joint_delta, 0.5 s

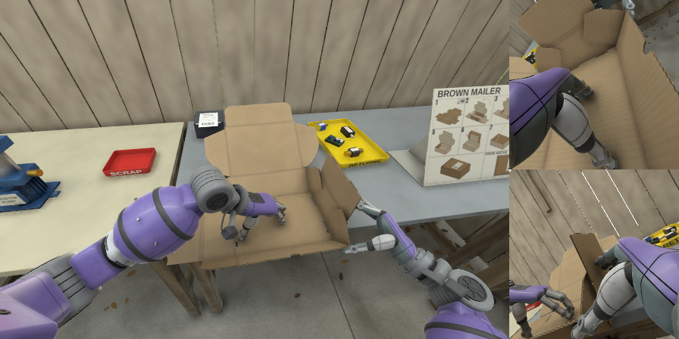R joints 36 12 4 86 -76 64 157, 506 -87 852, -5 98 -22, 92 13 38, 96, tips 14 -13 123, 20 104 125, 4 106 125, -12 107 121. L joints 48 36 -31 117 44 -72 -2, 466 103 796, 2 -1 -100, -71 70 -2, 96, tips 15 12 123, 21 -106 124, 4 -106 126, -13 -107 122. Torso joints 389. Base. Head 19 42. Camera 178 27 1274, 70 24 -67, 33 -95 0

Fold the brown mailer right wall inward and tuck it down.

R507504444528569388332500t500501500i502502500m500500500r500500501 L505496493489500491499499t501500500m501501500 B500500500
